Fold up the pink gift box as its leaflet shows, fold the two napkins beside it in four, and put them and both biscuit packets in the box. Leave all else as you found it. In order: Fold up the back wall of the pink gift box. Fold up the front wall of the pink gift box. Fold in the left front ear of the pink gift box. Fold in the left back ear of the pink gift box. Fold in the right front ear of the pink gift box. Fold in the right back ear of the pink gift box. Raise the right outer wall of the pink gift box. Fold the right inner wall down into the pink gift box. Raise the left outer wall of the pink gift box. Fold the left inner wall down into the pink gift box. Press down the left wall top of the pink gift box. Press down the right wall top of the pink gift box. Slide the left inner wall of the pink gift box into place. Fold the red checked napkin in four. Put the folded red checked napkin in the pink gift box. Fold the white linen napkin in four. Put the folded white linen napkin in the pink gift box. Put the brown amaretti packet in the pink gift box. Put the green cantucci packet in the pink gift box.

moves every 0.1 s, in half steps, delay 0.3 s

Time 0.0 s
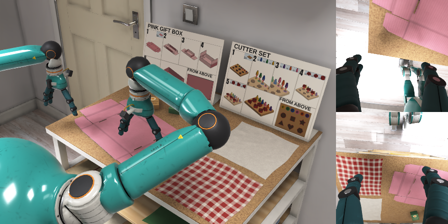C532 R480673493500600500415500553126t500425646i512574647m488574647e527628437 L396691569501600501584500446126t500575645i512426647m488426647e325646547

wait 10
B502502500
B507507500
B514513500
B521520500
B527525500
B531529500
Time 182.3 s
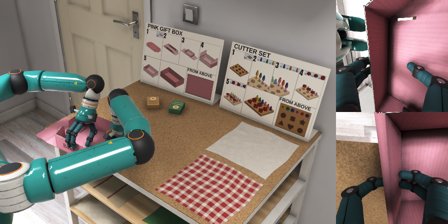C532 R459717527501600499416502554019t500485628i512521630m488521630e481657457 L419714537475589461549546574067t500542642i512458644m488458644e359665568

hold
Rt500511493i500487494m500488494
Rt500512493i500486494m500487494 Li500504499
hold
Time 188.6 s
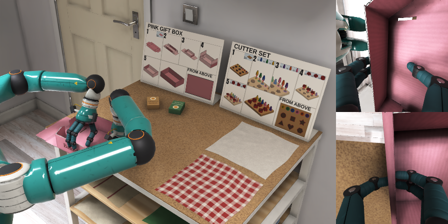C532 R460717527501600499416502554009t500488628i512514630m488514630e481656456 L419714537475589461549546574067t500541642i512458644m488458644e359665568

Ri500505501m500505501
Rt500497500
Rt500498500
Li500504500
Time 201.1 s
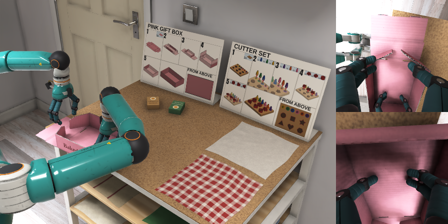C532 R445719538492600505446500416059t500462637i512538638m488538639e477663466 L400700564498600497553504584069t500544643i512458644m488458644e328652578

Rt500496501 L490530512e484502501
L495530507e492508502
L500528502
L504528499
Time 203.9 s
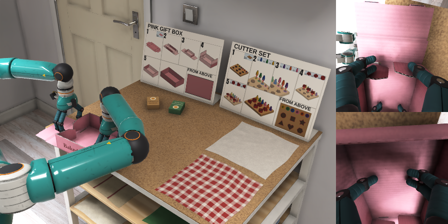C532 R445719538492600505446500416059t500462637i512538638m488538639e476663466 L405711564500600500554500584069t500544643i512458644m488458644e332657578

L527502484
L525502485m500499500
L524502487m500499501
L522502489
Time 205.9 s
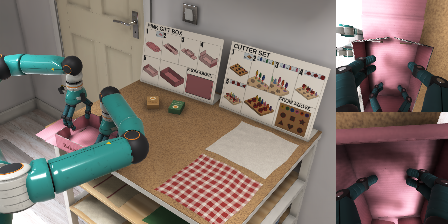C532 R445719538492600505446500416059t500462637i512538638m488538639e476663466 L415701557500600500554500584069t500544643i512459644m488458644e343653574

L495502503500494500500m500501500
L487502507498488500500t500499500
L483502507496486499500t500499499i500501499m500501499
L483502507496484499500i500501500m500501500e479496506
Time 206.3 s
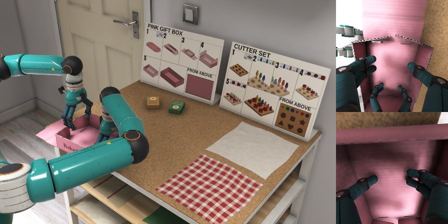C532 R445719538492600505446500416059t500462637i512538638m488538639e476663466 L415701557500600500554500584068t500543642i512459644m488458644e343653574

L481502508496482499500t500496500i500503500m500503500e473496507
L481502508494480499500t500498498i500502497m500502497e473500507
L479502506494480499500t500498500i500501500m500502500e473502507
L475502509494478499500t500494499i500504500m500504500e467496507
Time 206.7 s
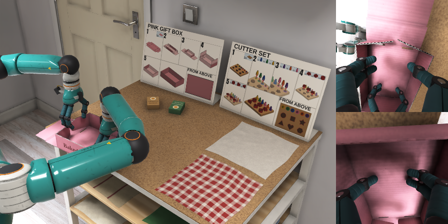C532 R445719538492600505446500416059t500462637i512538638m488538639e476663466 L412701558500600498545502589066t500542642i512459643m488459643e339653576

L473504509494474499500t500499497i500500498m500500498e465500507
L473502509492472500500t500498500i500502499m500502499
L467508509492472500500t500504499i500500496m500499496
L467502511491470498500t500499495i500502494m500502494
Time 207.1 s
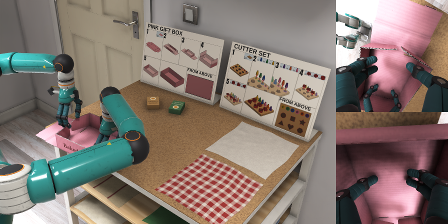C532 R445719538492600505446499416059t500462637i512538638m488538639e476664466 L407701559502600494530505595060t500538641i512462643m488462643e333653577

L467504509491466498500t500498498i500499500m500499500
L465506509492466500500t500501499i500501496m500501496
L463508507490466500500t500499496i500502496m500502496
L461510508489464498500i500504493m500504493
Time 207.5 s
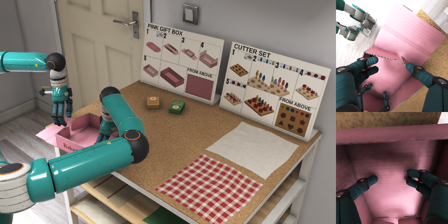C532 R445719539492600505446500416060t500461637i512538638m488538639e476663466 L400701561506599489509510599057t500538639i512464638m488464638e323653578

L461512510491464498500t500497495
L461514508489464498500t500498500i500501500m500501500
L465516507489464498500t500496501i500503500m500503500
L467516507492464500500t500498498i500502499m500503499
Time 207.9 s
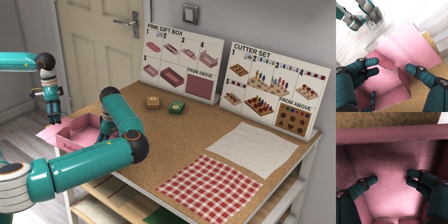C532 R445719539492600505446500416060t500461637i512538638m488538639e476663466 L392703562511598484483517597052t500536634i512467633m488467634e312653579

L471516506492466500500t500499500m500502499
L475516505491468498500t500501499m500501499
L476518505491470498500t500498497i500501499m500501499
L480518504492472500500t500494495i500504498m500504498
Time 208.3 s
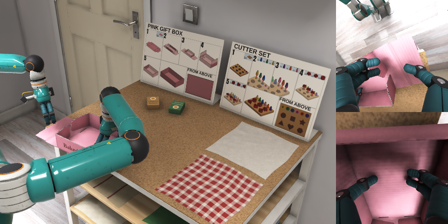C532 R445719539492600505446500416060t500461637i512538638m488538639e476663466 L384706563517597482457524587046t500532633i512469632m488469632e299653577

L484518503494474499500t500501499i500501499m500501499
L487520505494476499500t500501500i500499500m500499500
L487518505494480499500i500498501
L489518504494480499500
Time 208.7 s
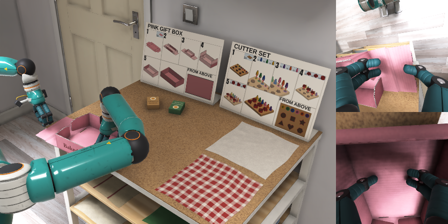C532 R445719539492600505446500416060t500461637i512538638m488538639e476663466 L379709564523595480439530573042t500530629i512471630m488471630e290653574

L490518502496482499500
L492518502496484499500
Ri500501504 L495516503496484499500
L495516503496486501500
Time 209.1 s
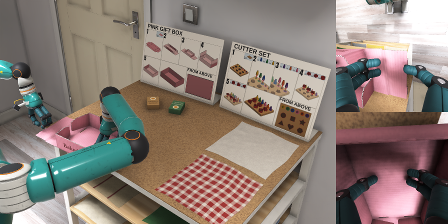C532 R445719539492600505446500416060t500461637i512538638m488538639e476663466 L376713564527594480428533561044t500531629i512470630m488471630e285652572

L496522503498492500500
Rt500499500i500501503 L498528502
L500528502
L502526502
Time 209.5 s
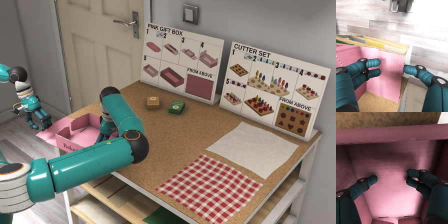C532 R445719538492600505446499416060t500461637i512538638m488538639e476663466 L374716565530593481422535551044t500531629i512470631m488470630e282652571

L506522499
Rt500499501 L509516496
L515510493
Re503510495 L520506490e518502509
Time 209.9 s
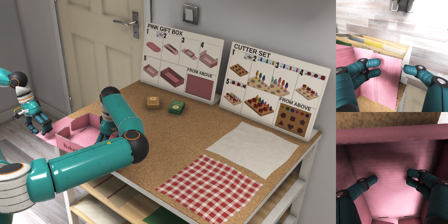C532 R445719538492600504446499416060t500461637i512538638m488538639e476663466 L374722565530593481421536550044t500531629i512470631m488470630e283654571

L522502487
L522502487
hold
L506502499m500499501
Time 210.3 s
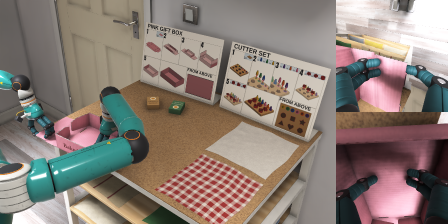C532 R445719538492600504446499416060t500461637i512538638m488538639e476663466 L377724563530593481421536550044t500531629i512470630m488471630e285655573

Rt500499501
hold
L502500502m500498501
L502496502
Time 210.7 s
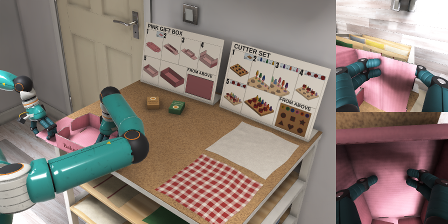C532 R445719539492600505446499416060t500461637i512538638m488538639e476663466 L379724561530593481421536550044t500531629i512470630m488471630e288656574

L502490502
L502486502
L502484502
L502480502m500500499
L504476501
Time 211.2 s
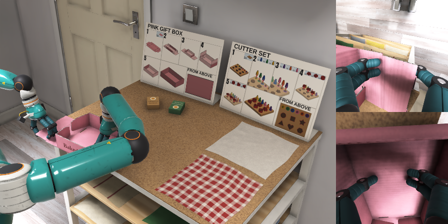C532 R445719539492600505446499416060t500461637i512538638m488538639e476663466 L380722561530593481421536550045t500531629i512470631m488470631e288656574

L504474501
Rt500500501 L506472499t500499500
L508468498
L509466496
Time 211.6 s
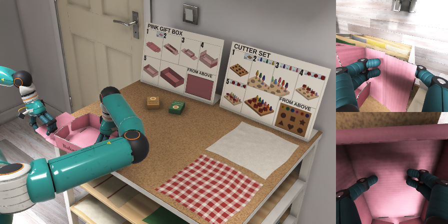C532 R445719539492600505446499416060t500461637i512538638m488538639e476663466 L380718561530593481421536550045t500532629i512470631m488470630e288654573

L511470496
Rt500499501 L513472495
L515474495
L513478495
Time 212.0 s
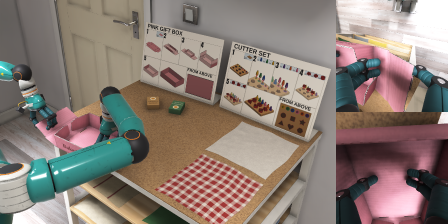C532 R445719539492600505446500416060t500462637i512539638m488538639e476663466 L381711560530593481421536550045t500532630i512470631m488470630e289653573

L514482497t500498499
L514486499
L512488500
L510488500
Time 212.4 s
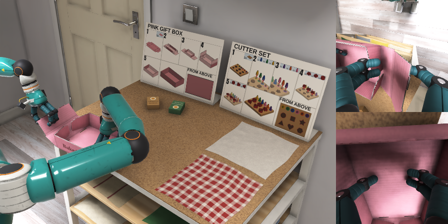C532 R445719539492600505446500416060t500462637i512538638m488538639e476663466 L384705558530593481421536550046t500532630i512470631m488470630e291652574

Ri500500503 L509494502
Lt500497498
L502500502
Lt500496498
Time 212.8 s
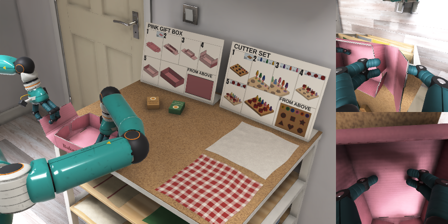C532 R445719539492600505446500416060t500462637i512538638m488538639e476663466 L386703558530593481421536550046t500532630i512470631m488470630e293651575

hold
L506498501
L510492500
L514490499
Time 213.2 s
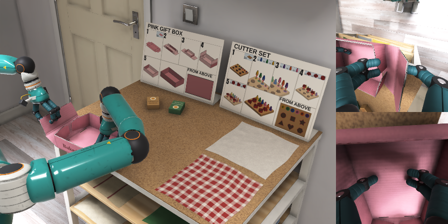C532 R445719539492600505446500416060t500462637i512538638m488538639e476663466 L386703558530593481421536550045t500532629i512470631m488470630e294651575

L516488499t500498500
L522486498
Rt500498501 L525484495t500499500
L525486495500500502500e531488504
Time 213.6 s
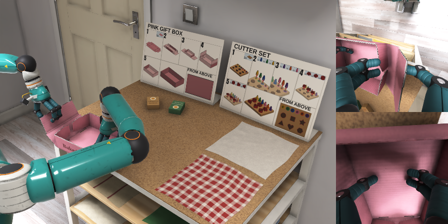C532 R445719539492600505446500416060t500462637i512538638m488538639e476663466 L388701558530593481421536550043t500530628i512470631m488470630e295651576

L527486495503500504500e536490505
L525488495503500505500t500500501
L522492496503500505500
L518496498t500501500
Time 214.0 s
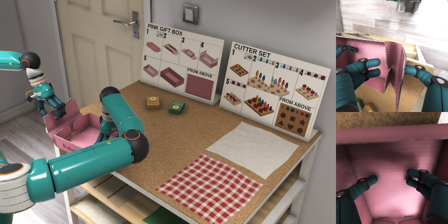C532 R445719539492600505446500416060t500461637i512538638m488538639e476663466 L393697556529594481421535550043t500530629i512470631m488470630e301650577

L514498499500500502500
L510500500
Lt500499500
hold
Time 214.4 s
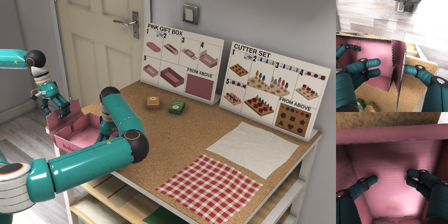C532 R445719539492600505446500416060t500461637i512538638m488538639e476663466 L397695555527595483420532551044t500531630i512470631m488470630e307650578

hold
L506500499502500502500
L512500498
L518498496501500504500
L522498496501500504500
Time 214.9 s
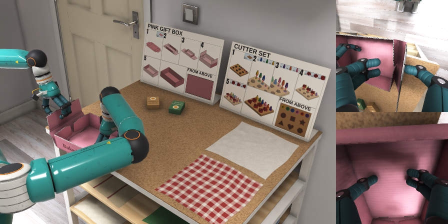C532 R445719539492600505446500416060t500461637i512538638m488538639e476663466 L398695555526595483420531551045t500531629i512470631m488470630e309650578

L525498495503500504500
L529498494505500505500
L531500492503500505500
L529502492503500505500
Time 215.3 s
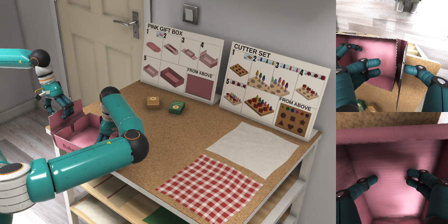C532 R445719539492600505446500416060t500461637i512538638m488538639e476663466 L400695554524596484419529551045t500531630i512470631m488470630e314649578

L525504493503500505500
Ri500500502 L521504492503500504500
L517504493
L513504493500500502500
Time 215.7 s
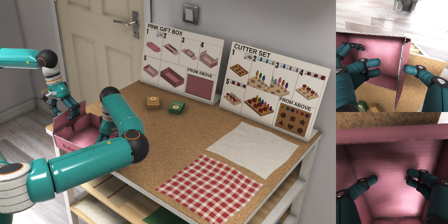C532 R445719539492600505446500416060t500461637i512538638m488538639e476663466 L406694552521597487418524552045t500531630i512470631m488470630e322649578

L507502496500500502500
Lt500498500
Lt500498500
hold
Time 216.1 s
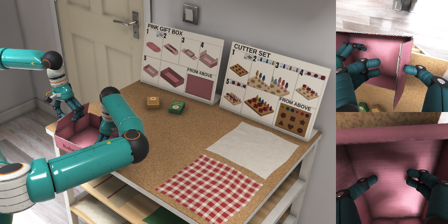C532 R445719539492600505446500416060t500461637i512538638m488538639e476663466 L410695550518598488418522552045t500531630i512470631m488470630e328649577

L501502504
L493500507498500498500
Ri500499503 L486498513497500495500
L479498518496500493500
L478498523495500493500
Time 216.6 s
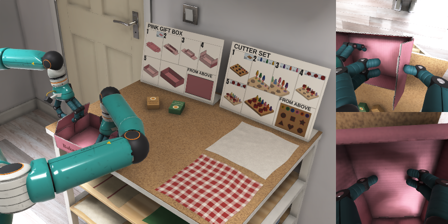C532 R445719539492600505446500416060t500461637i512538638m488538639e477663466 L410694550518598488418522552044t500531630i512470631m488470630e328648577

Rt500499500 L476500525495500495500
L473502528497500496500
L469508531
Rt500499501 L466510535t500501500
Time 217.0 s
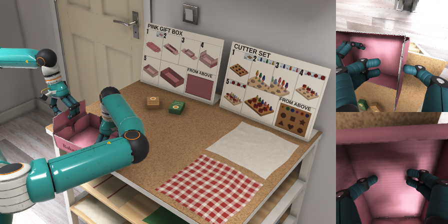C532 R445719539492600505446500416060t500461637i512538638m488538639e477663466 L405694554523596485419527552044t500530630i512470631m488470630e320649578

L465508540
L464504542t500502500i500499500m500499500
L460504545
L460502547
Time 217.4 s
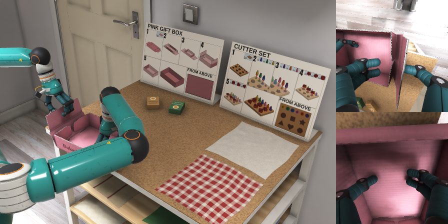C532 R445719539492600505446499416060t500461637i512538638m488538639e476663466 L398695560524596485419529551044t500531630i512470631m488470630e311650578

L460502545i500499500
L460504543e461490489
L463504540498500500500
L467506537
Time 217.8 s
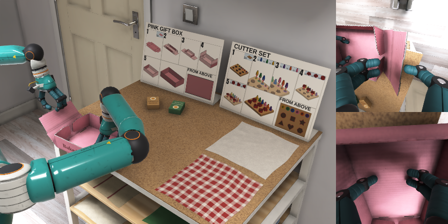C532 R445719539492600505446500416060t500461637i512538638m488538639e476663466 L389695570525596485419529551046t500532630i512469630m488469630e301650577

L467508531
Rt500500501 L471508528
L474508525
L478510523
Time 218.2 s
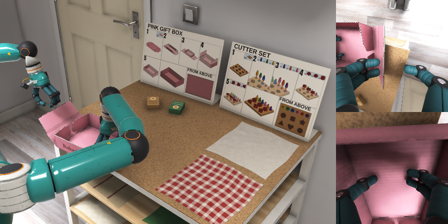C532 R445719539492600505446500416060t500461637i512538638m488538639e477663466 L380696578525596484419529551046t500532630i512469630m488469630e293649575

L481508518
L483506516
L490504510
L499502504500500500500
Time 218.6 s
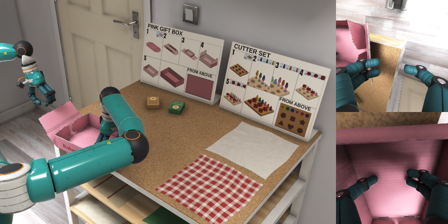C532 R445719539492600505446500416060t500461637i512538638m488538639e477663466 L374698583524596484419529551046t500532630i512469630m488469630e289649573

Ri500500504 L503502504
hold
L500504502
L500514500
L502524500
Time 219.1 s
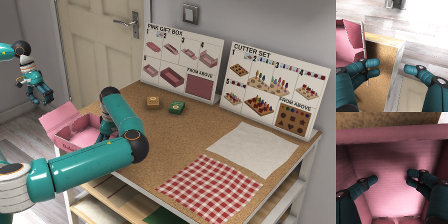C532 R445719539492600505446500416060t500461637i512538638m488538639e477663466 L373698584525596484419529551046t500532630i512469630m488469630e287649572

R500524500i500500503 L504536501
L506542499
L507538496
L511526494
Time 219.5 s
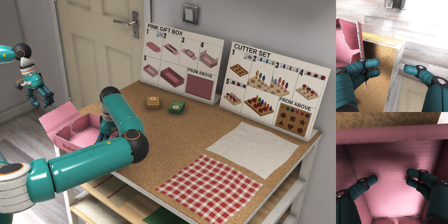C532 R445719539492600505446499416060t500461637i512538639m488538639e476663466 L373701584525596484419529551046t500532630i512469630m488469630e286649572

L518508490
L526490487
L530482486
L531482484
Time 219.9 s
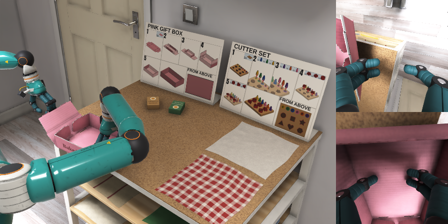C532 R445719539492600505446499416060t500461637i512538639m488538639e476663466 L374708583524596484419529551046t500532630i512469630m488469630e287651573

Ri500500502 L537482480500502500500
L540484476
L544486475e538494509
L544488475
